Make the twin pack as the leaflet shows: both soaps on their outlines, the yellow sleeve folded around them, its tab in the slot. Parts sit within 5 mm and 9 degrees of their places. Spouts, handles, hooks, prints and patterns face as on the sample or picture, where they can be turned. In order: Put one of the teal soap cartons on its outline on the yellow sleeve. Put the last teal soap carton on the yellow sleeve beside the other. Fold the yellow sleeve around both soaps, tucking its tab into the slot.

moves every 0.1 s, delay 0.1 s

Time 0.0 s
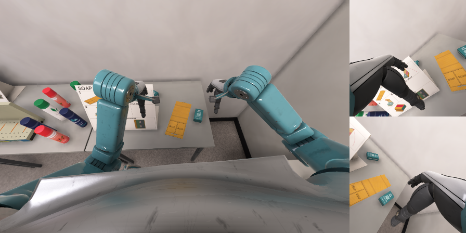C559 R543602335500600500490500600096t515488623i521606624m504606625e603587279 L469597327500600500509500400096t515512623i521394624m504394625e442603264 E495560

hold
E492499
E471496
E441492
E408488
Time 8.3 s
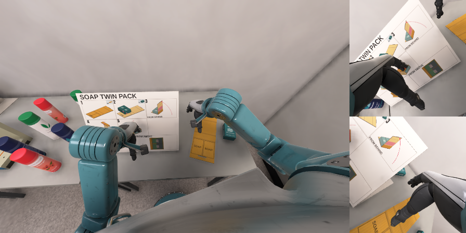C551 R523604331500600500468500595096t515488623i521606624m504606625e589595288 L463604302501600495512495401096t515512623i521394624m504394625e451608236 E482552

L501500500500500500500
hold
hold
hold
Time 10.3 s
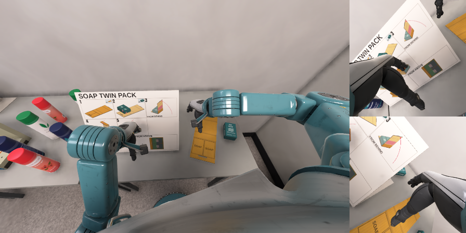C551 R523604331500600500468500595096t515488623i521606624m504606625e605561307 L463603302501600495512495401096t515512623i521394624m504394625e451608237 E482552

R507496504t500507501i500493501m500493500
R511496506500497500500t500511501i500488501m500488500
R512498509500495500500t500508501i500493501m500488500
R506502520500494500500t500506500i500495500m500495500
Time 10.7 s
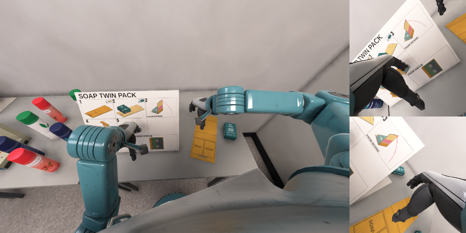C551 R527602333500600500466500594085t515496624i521596626m504597625e608559306 L463603302501600495512495401096t515512623i521394624m504394625e451608237 E482552

R498506533500494500500t500501500i500500499m500501500
R493508545500492500500t500510501i500494500m500498500e492499508
R492509552500490500500t500503500i500499500e488499511
R492510554501488500500t500507501i500495501e485501513
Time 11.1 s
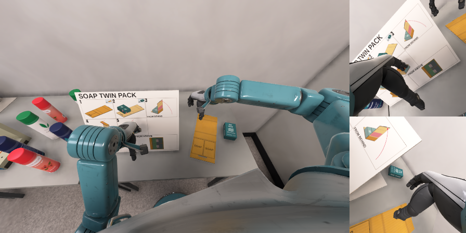C551 R526605347500600499456501590075t515503625i521592625m504594625e608558306 L463603302501600495512495401096t515512623i521394624m504394625e451608237 E482552

R491511554501487501500t500515500i500489501m500495500
R487511554501485501500t500498500i500500499m500499500
R483510553500483500500t500494499i500504499
R475509547501482500500m500502500
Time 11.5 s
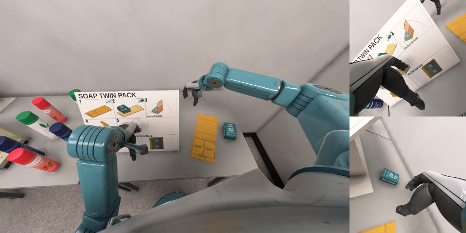C551 R521609370500600499439500579064t515509625i521587626m504590625e600559312 L463603302501600495512495401096t515512623i521394624m504394625e451608237 E482552

R466508541501481500500
R457507530501481500500
R451506520501482500500
R451512507501487500500
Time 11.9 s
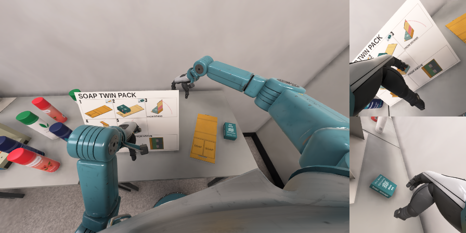C551 R506612385500600499420500560074t515503624i521591625m504591625e580560321 L463603302501600495512495401096t515512623i521394624m504394625e451608237 E482552

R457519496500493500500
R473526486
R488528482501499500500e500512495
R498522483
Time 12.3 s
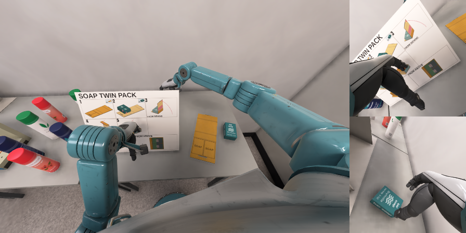C551 R492621383500600499415501552074t515503624i521591625m504591625e564564323 L463603302501600495512495401096t515512623i521394624m504394625e451608237 E482552

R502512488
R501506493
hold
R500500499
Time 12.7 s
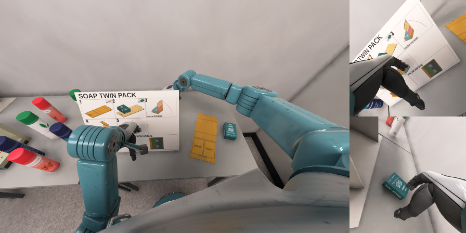C551 R491626379500600500415500552074t515503624i521591625m504591625e567567322 L463603302501600495512495401096t515512623i521394624m504394625e451608237 E482552

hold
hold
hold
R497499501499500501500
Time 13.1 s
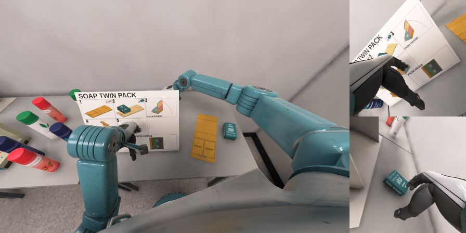C551 R491626378500600500415500552074t515503624i521591625m504591625e567567322 L463603302501600495512495401096t515512623i521394624m504394625e451608237 E482552

R492498501498500503500
R484495500496500506500
R477494500494499509500
R473497500494499510500
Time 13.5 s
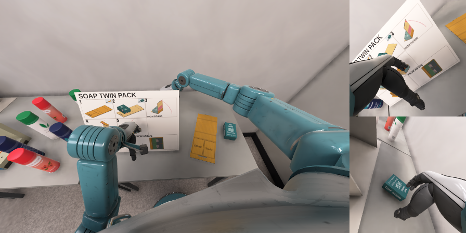C551 R487624378494600496415497552074t515503624i521591625m504591625e564567322 L463603302501600495512495401096t515512623i521394624m504394625e451608237 E482552

R474501500494499510500
R483504500495499508500
R492506500497500505500
R497505500 L500500500
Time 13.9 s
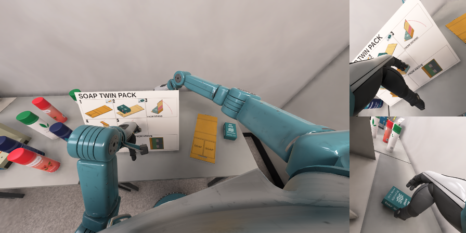C551 R478625378482598488415491551074t515503624i521591625m504591625e555569321 L463603302501600495512495401096t515512623i521394624m504394625e451608237 E482552

hold
hold
hold
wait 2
R499504501
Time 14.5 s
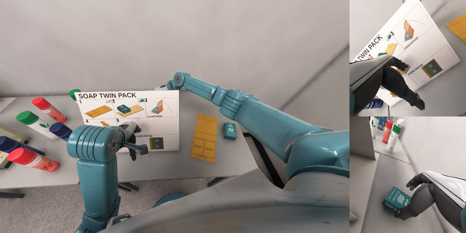C551 R477626378481597487415490552074t515503624i521591625m504591625e554570320 L463603302501600495512495401096t515512623i521394624m504394625e451608237 E482552

R497510501t500504500i500496500m500497500
R497517501t500506500i500494500m500495500
R497521500i500494500m500495500
R499519500t500505500i500494500m500495500
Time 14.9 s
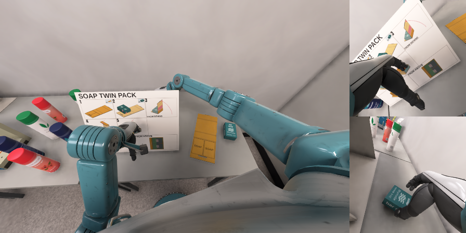C551 R476630378481597487415490551068t515506624i521588625m504589625e550571320 L463603302501600495512495401096t515512623i521394624m504394625e451608237 E482552

R500514500t500505500i500494500m500495500
R500507500i500495500m500495500
R500503500t500504500i500499500m500495500
Rt500504500i500501500m500495500
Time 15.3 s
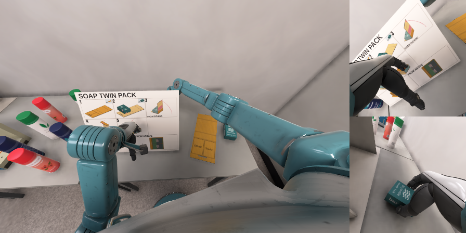C551 R476636378481597487415490552056t515511624i521581625m504583625e546572318 L463603302501600495512495401096t515512623i521394624m504394625e451608237 E482552

Rt500499500m500495500
Rt500503500i500497500m500499500
Rt500508499i500493500m500498499
Rt500515499i500491500m500497499
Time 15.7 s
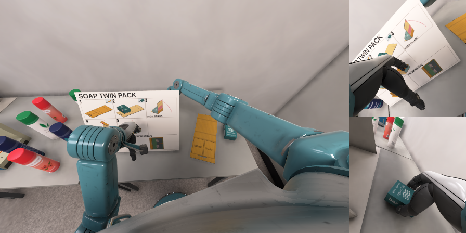C551 R476636378481597487415490552054t516511624i521581625m504580626e546572318 L463603302501600495512495401096t515512623i521394624m504394625e451608237 E482552

Rm500496499
Rt500514499i500491499m500494499
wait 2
R500494500
R501487501
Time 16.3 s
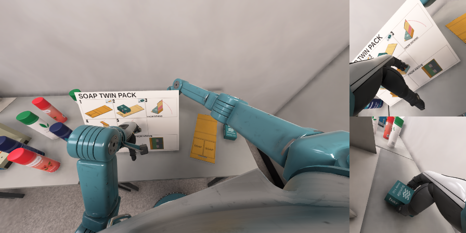C551 R476636378481597487415490552051t515513625i521580625m504580625e546572318 L463603302501600495512495401096t515512623i521394624m504394625e451608237 E482552

R509477502
R519471501
R535473502e546492506
R547479502e549493502
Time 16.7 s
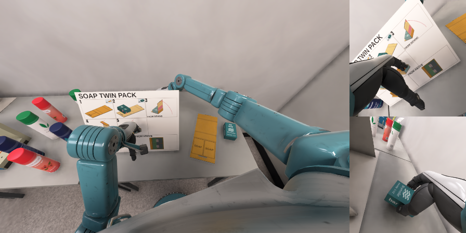C551 R480628379481597488415490552051t515513625i521579625m504580625e555571320 L463603302501600495512495401096t515512623i521394624m504394625e451608237 E482552

R552486503e546495497
R549491503e538497495
R538493504e527497496
R525494505e515497498
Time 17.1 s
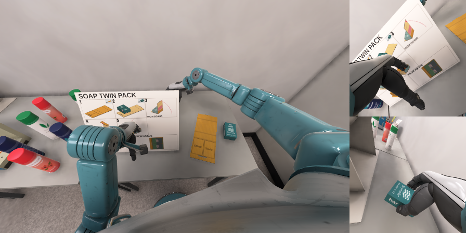C551 R499621380481597488415490552051t515513625i521579625m504580625e574568320 L463603302501600495512495401096t515512623i521394624m504394625e451608237 E482552

R505496504e500497501
R492498503t502514498i499491499m500495499
R494499496
R508500489
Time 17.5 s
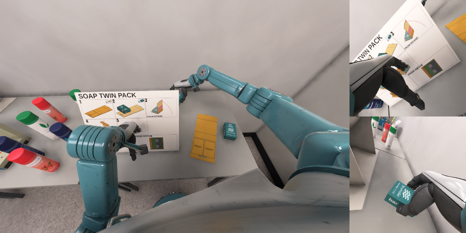C551 R504619382481597487415490551051t515513625i521579625m504580625e576567320 L463603302501600495512495401096t515512623i521394624m504394625e451608237 E482552

R526500481500499500500
R536500475500497500500
R539501467500496500500
R537502460500495500500
